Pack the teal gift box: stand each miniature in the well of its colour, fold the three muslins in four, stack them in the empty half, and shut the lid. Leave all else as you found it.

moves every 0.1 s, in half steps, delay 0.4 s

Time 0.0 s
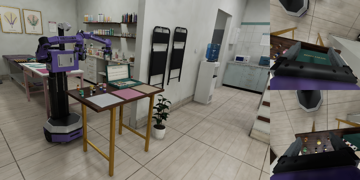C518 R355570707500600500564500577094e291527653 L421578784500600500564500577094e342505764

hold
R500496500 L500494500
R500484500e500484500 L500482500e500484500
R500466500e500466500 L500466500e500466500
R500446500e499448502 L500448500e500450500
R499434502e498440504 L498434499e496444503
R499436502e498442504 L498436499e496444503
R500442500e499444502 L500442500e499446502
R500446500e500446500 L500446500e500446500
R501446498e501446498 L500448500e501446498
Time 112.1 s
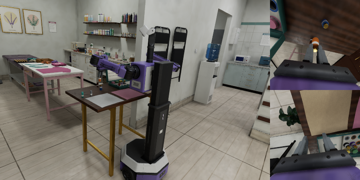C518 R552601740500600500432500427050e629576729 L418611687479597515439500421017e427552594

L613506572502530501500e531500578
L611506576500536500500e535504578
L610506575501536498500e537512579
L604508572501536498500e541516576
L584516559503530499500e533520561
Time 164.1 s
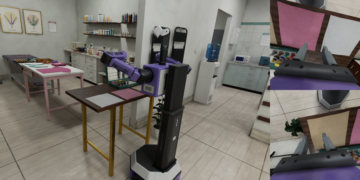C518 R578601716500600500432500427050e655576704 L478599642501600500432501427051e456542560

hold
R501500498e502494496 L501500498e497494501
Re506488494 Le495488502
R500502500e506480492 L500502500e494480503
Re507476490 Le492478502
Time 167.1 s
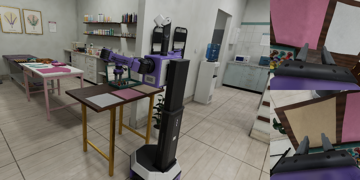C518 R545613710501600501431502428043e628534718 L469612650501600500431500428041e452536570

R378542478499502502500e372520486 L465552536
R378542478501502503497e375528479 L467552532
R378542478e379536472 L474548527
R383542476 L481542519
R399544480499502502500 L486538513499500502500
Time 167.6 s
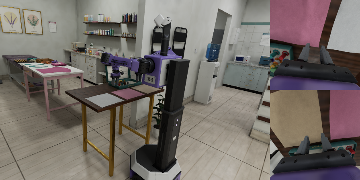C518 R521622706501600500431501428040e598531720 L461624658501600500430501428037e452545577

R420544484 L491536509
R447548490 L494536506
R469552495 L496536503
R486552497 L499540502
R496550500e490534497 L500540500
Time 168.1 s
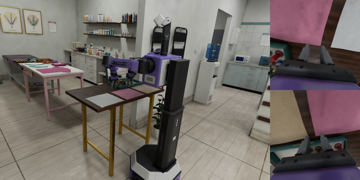C518 R498631701501600500430501429037e574538714 L456633663501600500430500429037e453551583

R498538499 L500532500
R502526501 L500522500
R500516500 L500514500
R500512500 L502510501
R500508500500500500497 L501510498500500500497
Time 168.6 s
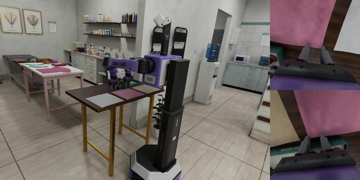C518 R492641700501600500430500429037e565545710 L456641664500600500430500429037e454554586

R500508500500500500496
hold
hold
hold
hold
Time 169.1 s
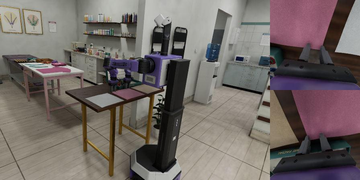C518 R492643700500600500430500429034e565548710 L456643664500600500430500429035e455556586

R502504501500500500503 L498506499
R502502501500500500496 L500504500500500500495
R498502499 L502502501
R496502498500500500493 L504502502500500500493
R494502494 L504502505
R494502494500500500494 L506502506500500500494
R494502494 L508502506e502508508
R494502494500500500494 L508502506500500500494
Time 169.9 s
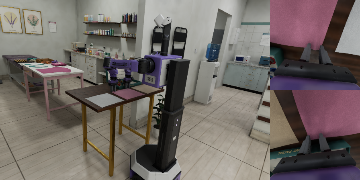C518 R492643700500600500430500429030e565548710 L456643664500600500430500429030e455556586

R494502494 L508502506
R493502492500500500494 L505502507500500500494
R493502492500500500494 L507502508500500500494
R493502492500500500495 L507502508
hold
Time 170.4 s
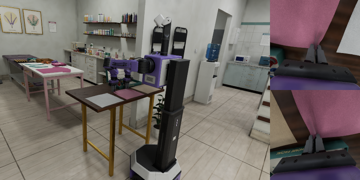C518 R491643699500600500430500429012e564548710 L457643665500600500430500429011e455556587

R496502498
hold
hold
hold
R505494496 L505494496
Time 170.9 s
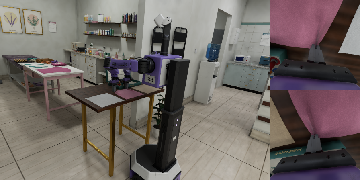C518 R490643698500600500430500429002e563548709 L458643666500600500430500429003e456556589

R509484491 L509486491
R514474487e511484508 L514476487
R518468483 L517468484
R519466481 L518464483
R518466480 L519466481e491484479
R516468483 L517468482
R515472485 L513472484
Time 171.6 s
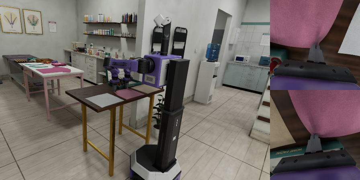C518 R491641696499600500430500429002e563546709 L460642665500600500430500429003e455555587

R510480490 L510480490
hold
hold
hold
hold
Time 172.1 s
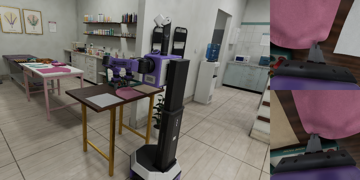C518 R494635693499600500430500429002e567541711 L463635662500600501430500429003e453551583

R505494496 L505494496
R510488490 L509488491
R517476484502500501500 L516476483502500501500
R525468479 L521468477
R529462475504500502500 L527462471503500504500
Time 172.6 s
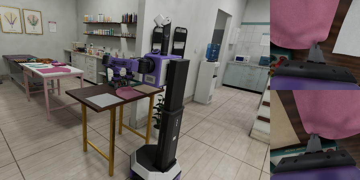C518 R495633692500600500430500429002e567539711 L464633661500600500430500429003e453550583

R531460471e525466504 L530460469
R532460470504500502500e525468504 L530460469503500504500
R533462468 L531462467503500504500
R535464469503500504500 L532464465503500504500e495480463
R535468469504500505500 L533468463504500505500
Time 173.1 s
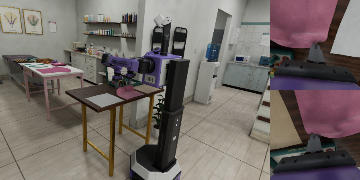C518 R498629689499600501430500429002e570535711 L467629658499600501430500429003e452546579

R539472466506500506500 L533472463504500505500
R539478464506500506500 L534478462506500506500
R540488463506500506500e518474496 L535488460506500506500
R540498463506500506500e512478495 L538498459508500506500
R540510463508500506500e505486496 L539510462507500508500
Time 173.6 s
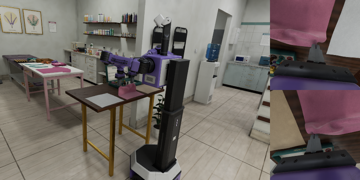C518 R505621683496600504430500429002e575528712 L473621651496600504430500429003e452541572

R538520463507500508500 L538520463507500508500
R535528464507500508500 L537528465505500507500
R534530466507500508500 L534530466506500506500e497516489
R533532468506500506500 L534532466506500506500
R534534466506500506500 L531534467506500506500
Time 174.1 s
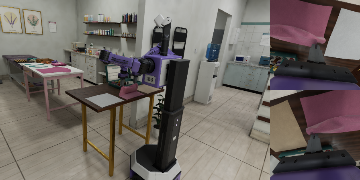C518 R513619675492599508430500429002e578522711 L481619643491599509430500429003e451538566

R533536468 L533536468
R533538468503500504500e473512490 L532538470503500504500
R532540470503500504500e471518491 L532540470504500502500
R529540470e469520490 L532540470504500502500
R529540470504500502500e465522488 L529540470504500502500
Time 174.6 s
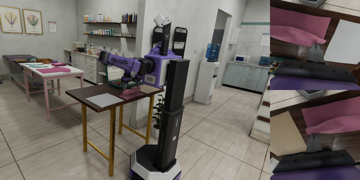C518 R520625668487598513429500429002e575521709 L488625636486598513430500429003e451541564

R527538471504500502500e465524488 L529538472503500504500
R525532475 L524532477503500504500
R519524481501500503500 L519524481
R512514490
L506506494
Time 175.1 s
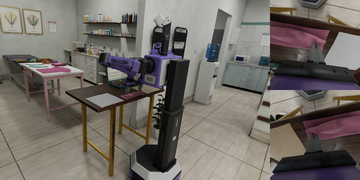C518 R527633662484598516429500429002e569524707 L494633630484598516430500429003e450545565

hold
hold
R500500500
hold
R499496502 L499496502
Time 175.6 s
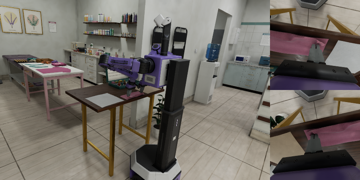C518 R530638659483597517429500429002e565527705 L498638626483597517430500429003e450548567

R495490504 L495490504499500497500
R490480510499500497500 L488480510497500496500
R484468517496500495500 L483468516496500495500
R481460522495500493500 L478460520494500494500e499478481
R481456524492500494500 L477456522494500494500
R478454524493500492500 L474454523492500494500
R477454526492500494500 L474454523492500494500
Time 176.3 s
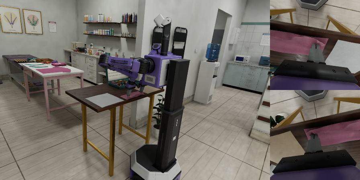C518 R530637659483597516429500429002e566526706 L497637626484597516430500429003e450547566

R474454527493500492500 L473454524493500492500
R473456529494500494500e534492513 L472456526495500493500
R473458529495500493500e529498513 L469456529494500494500
R472460531494500494500e526500511 L469458529494500494500
R470460531494500494500e520498509 L470460531494500494500
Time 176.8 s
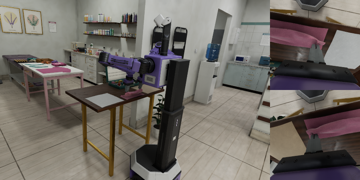C518 R526628664488599512429500429002e574521708 L492628631488599512430500429003e450542563

R469460533494500494500e515498506 L470462531494500494500
R467464532494500494500e509500505 L469464533494500494500
R466470534495500493500e504504505 L466470534494500494500
R466482534494500494500 L463482535494500494500
R465500536496500495500 L463500535496500495500
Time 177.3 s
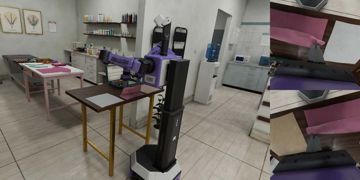C518 R520619670492599507429500429002e580520710 L486619636493599507430500429003e451538563

R462516537496500495500 L463516535496500495500
R465528536 L465526536496500495500e498522529
R467532532497500496500 L467532532
R475538525 L475536525
R487540511e484530505 L489542512
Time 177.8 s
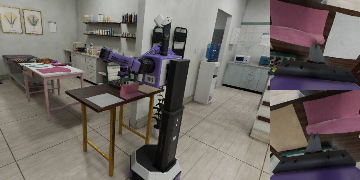C518 R513614677497600503429500429002e580521711 L479614643497600503430500429003e452536566

R505542496501500503500 L506544494502500501500
R519542481503500504500 L519542481505500503500
R528542474504500505500 L528542474504500505500
R532540470506500506500 L529540470506500506500e495518484
R531538467508500506500 L530538469508500506500e497520485
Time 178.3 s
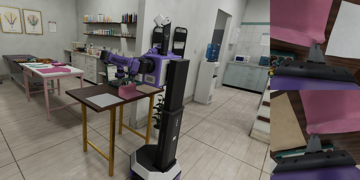C518 R507620683499600501430500429002e576526712 L473620649499600501430500429003e452540572

R533536468507500508500 L533536468510500507500e495518479
R534534466509500509500 L534534466509500509500e498514487
R534530466509500509500 L534530466509500509500e498512490
R535528464509500509500 L537528465509500509500e498514490
R535524464509500509500 L538526463510500507500
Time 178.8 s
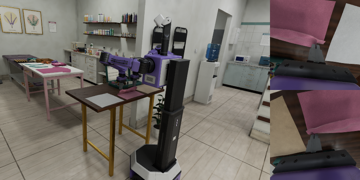C518 R512629678496600504429500429002e574528712 L478629645496600504430500429003e451544570

R538522463509500509500 L538522463510500507500
R538518463509500509500e481500490 L538518463509500509500
R539516462507498508500 L538514463509500509500
R534514466508500506500 L534512466507500508500
R529510472506500506500 L529510472506500506500
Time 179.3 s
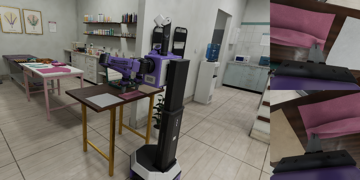C518 R519636671489599511429500429002e572528710 L485636638489599511430500429003e450547567

R519506481 L519508481
L511504488
hold
hold
hold
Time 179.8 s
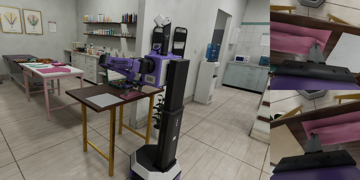C518 R526639664484597516430500429002e567528707 L492639631484597516430500429003e450548566

hold
R501500498502500501511 L501500498500500500511
R504500497 L504500497
R508500493 L506500494e500510496
R510498490500500500503 L510498490500500500503e501504498
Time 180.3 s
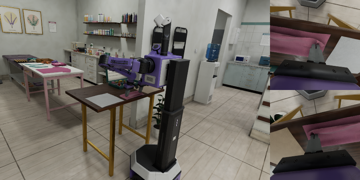C518 R527639663483597517430500429002e566528706 L494639629483597517430500429003e450549566

R515496485 L515496485e500506496
R518494483500500500507 L518494483502500501506
R522490480 L520490479
R523488478498500499508 L520486479500500500508
R520480479494500494500 L520480479494500494500
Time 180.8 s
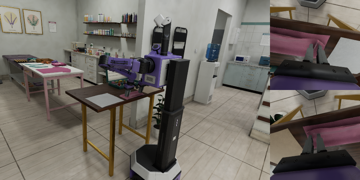C518 R528639662483597517430500429016e566528706 L495639628483597517430500429017e450549566

R517472482488500489506 L518472483488500489506
R514460487485500485500e537478515 L514460487483500484500
R509450491484500483500e545476517 L508450493483500484500
R504448497483500484500 L504448497483500484500
R498452499485500485500 L502452501485500485500
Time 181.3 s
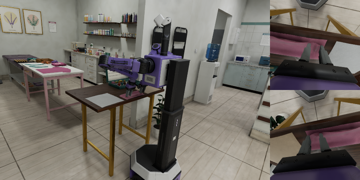C518 R532637658483597516430500429031e565526705 L498637624483597517430500429030e450549565

R497468501 L499468502
R497482501 L499482502
hold
hold
hold
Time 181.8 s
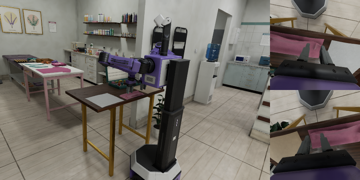C518 R534628656494600506429500429037e574521708 L500628622494600506430500429036e450542562

R490508506498500499500 L494506511498500499500
R479514514498500499503 L488514523498500499503
R463524523497500496500 L478524541497500496500e499520527
R449532532496500495500 L472532553496500495500
R444538533496500495500e479544509 L468538560496500495500
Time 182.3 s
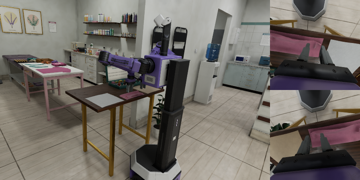C518 R534626656496600504430500429037e575520709 L500626623496600504430500429036e451541562

R444540533496500495500e479548509 L468540560496500495500
R456542526 L474540548
R471542516498500499500 L483542532
R486542506 L492542514
R496540498 L498542504
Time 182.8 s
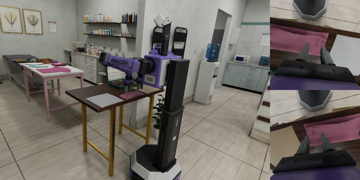C518 R525631661499600501430500429040e573526710 L495631632499600501430500429039e451544567

R509530491 L508532493e500522504
R516518486 L516520486e500516500
R522508480 L523508478e498508492
R524502477 L525502475e500504496
R525500475 L525500475
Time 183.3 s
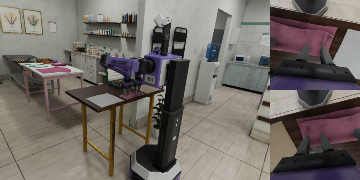C518 R520640664500600500430500429040e568533710 L492640637500600500430500429039e451548573

R525500475 L525500475
R525500475e496500498 L524500477
R524500477 L524500477
R524500477 L524500477
R524500477 L525500475
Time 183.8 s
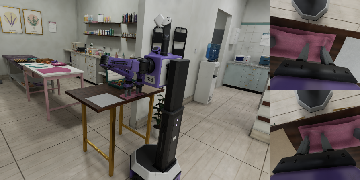C518 R525642660500600500430500429040e567533709 L497642633500600500430500429039e451550573

R525500475 L525500475
R525500475 L525500475e499504497
R527498476 L525498475e501506498
R523494478 L523494478e501504498
R516480486 L517480484e500492496
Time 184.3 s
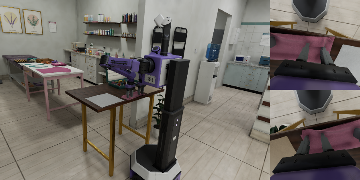C518 R530642655500600500430500429040e566533708 L502642628500600501430500429039e451550572

R506466492 L508464493e501480494
R500452500 L500452500e499468488
R496448503 L495448504e500468487
R495450504 L495450504
R495458504 L495456504
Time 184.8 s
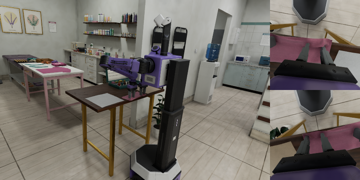C518 R534640651500600500430500429040e565531707 L506640623500600500430500429039e451550572

R495470504 L496472503
L499486502
hold
hold
hold
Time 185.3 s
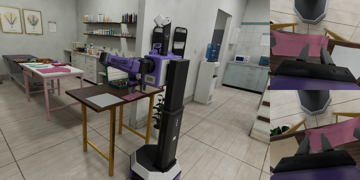C518 R533630651500600500430500429040e569525707 L506630624500600501430500429039e451544569

R493504510500498500500 L489502503500498500500
R484506521500496500496 L477506506500496500495
R467512544500492500500e515524519 L453514511500490500500
R454516561500488500494e518534526 L434520517500486500496
R443522576500484500500 L421524521500484500500
R440524579500484500500 L421528521500484500500e498520474
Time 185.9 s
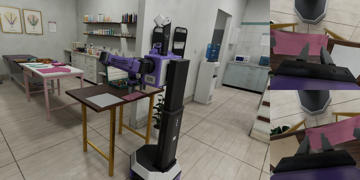C518 R533629652500600500430500429040e570524707 L505629624500600500430500429039e451543569

R450532568500486500500 L437534516500488500500e498524483
R463536548500490500500 L460540511500492500500
R480542528 L479540505
R492542511 L493538501
R498534504 L498528499
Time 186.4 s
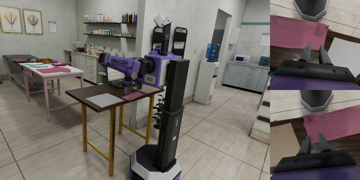C518 R524633663500600500436500423031e573530712 L493633628500600500437500423030e450545563

R500524500 L501520498
R500514500 L500514500
R500510500 L500510500
R500508500500500500497 L502506501
R500504500500500500496
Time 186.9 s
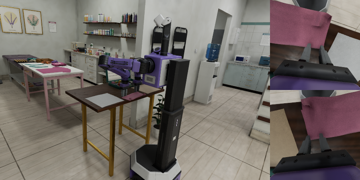C518 R519641670500600500439500420031e571536712 L488641629500600500439500421030e450549563

hold
R501500498500500500503
hold
hold
R500500500
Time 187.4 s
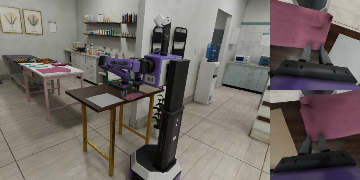C518 R519643670500600500439500420027e570537712 L488643629500600500439500421030e450550564

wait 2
R498500499500500500494 L501500503500500500493
R496500495500500500490 L503500504500500500490
R495500493500500500490 L505500507500500500495
R495500493500500500491e497508501 L505502507500500500490
R495500493e497508501 L505502507
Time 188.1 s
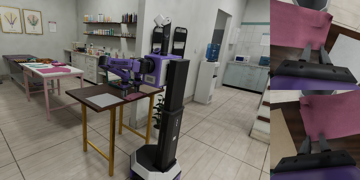C518 R519643670500600500439500420030e570537712 L488643629500600500439500421030e450550564

R495500493500500500495e497506501 L505500507500500500495
R495500493500500500495e493502496 L507500508500500500495
R493500492 L507500508
hold
L503500504
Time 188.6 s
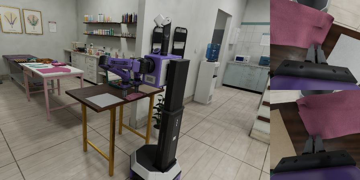C518 R518643668500600500439500420002e570538712 L489643630500600500439500421001e450550566

hold
hold
hold
R499492502 L500494500
R496482503 L499484502e499498493
R494468503 L495470504
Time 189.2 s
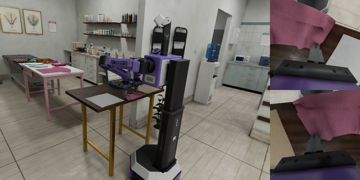C518 R517643667500600500439500420002e568538711 L490643631500600500439500421001e450550568

R493456505500500500495 L492458507
R492448507 L491448509
R494444508 L491444509
R499442506500502500500e521468502 L494442508
R503438504500504500500e526468503 L497440505500502500500e501472489
R509436500500506500500e529466502 L503436504500504500500e502472488
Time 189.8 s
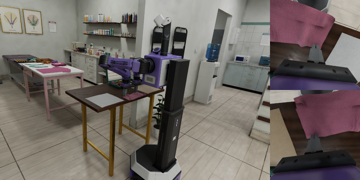C518 R516639668500600500440500420000e569535711 L489639632500600500439500421001e450548567

R512434499500506500500e530462500 L505432503500506500500e504472488
R515432497500506500500e532460499 L505432503500508500500e506468489
R515432497500506500500e533460497 L507432504500508500500e505468491
R518434496500506500500e533462497 L506432501500508500500e509466491
R515434497500506500500e532464495 L506432501498506499500e506468492
